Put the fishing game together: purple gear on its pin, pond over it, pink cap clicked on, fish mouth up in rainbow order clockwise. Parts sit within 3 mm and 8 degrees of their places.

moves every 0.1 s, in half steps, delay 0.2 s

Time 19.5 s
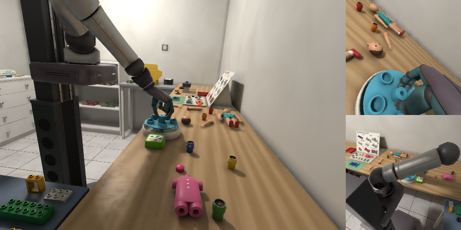C517 R492562436502600504600498501022t516527625i524564626m506563625r490543556l478542551e427454373

R498522501
R498510501
hold
hold
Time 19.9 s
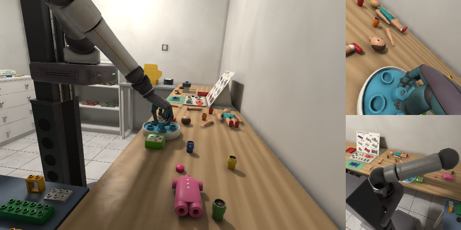C517 R492566436502600503600498501022t516527625i524564626m506563625r490543556l478542551e429459372

Rt501512497i498492498m500495498
R498496499t500499500i500499500m500499500
R499482496t500498500i500502500m500502500e489480501
R503466484t500496500i500504500m500504500e479458506
R511460455t500491500i500512499m500511500r500499502l500499501e466436511
R519466420t499491499i499512499r500496504l501498505e458428517
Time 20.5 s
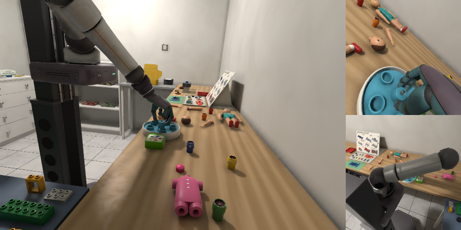C517 R492564436502600504600498502026t516524625i524566626m506565625r490543556l478542551e427457372

R528484391499500502500t499496499i499507499r500499505l501499504e458438515
R532498376t499500500i500501500r500499503l501498504
R534508370498498501500t500502500i500498500r500501504l500499504
R536512371l500500504
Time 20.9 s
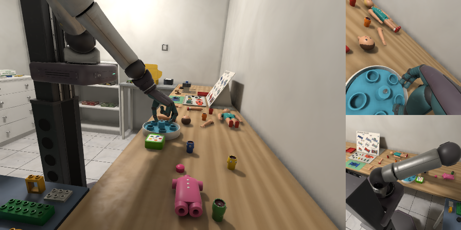C517 R496560423501600503600499502045t515516624i523577625m506575625r490541560l478540555e421446375

R534516370r500500503
R534516370498498499500r500500502
R534516368
R534516370496498501500r500499501
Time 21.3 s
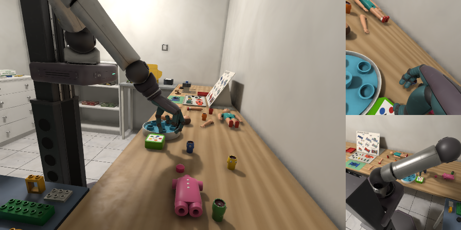C517 R502562400500600503600500503043t515518624i524575625m506575625r490541564l478539559e422443377

R533516374r500499501
R532514382
R527512402
R520510425498500499500
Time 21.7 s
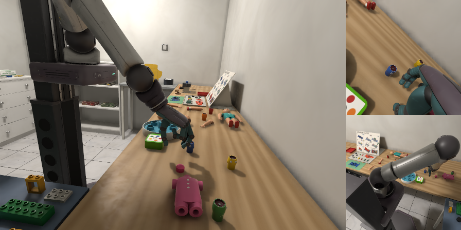C517 R508565378500600501600500504042t515518624i524575625m506575625r490540566l478539559e428444378

R511506455e520512502
hold
hold
hold
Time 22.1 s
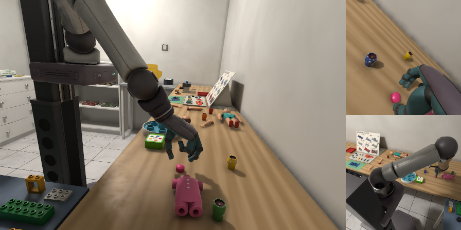C517 R511567366500600501600500504042t515518624i524575625m506575625r490540566l478539559e431447378

hold
R497516503t500504500i500495500m500495500
R497532503
R497544503t500504500i500495500m500495500
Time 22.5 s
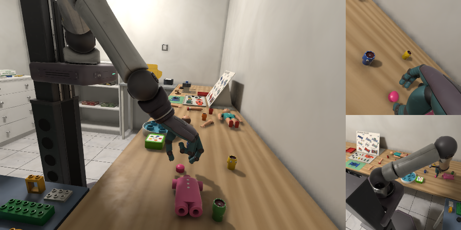C517 R511568365500600500600500504040t515519624i524574625m506574625r490540566l478539559e431447378

R499540502t500504500i500495500m500495500
R499526502i500495500m500495500
Rt500504500i500495500m500495500
Rt500504500i500495500m500495500
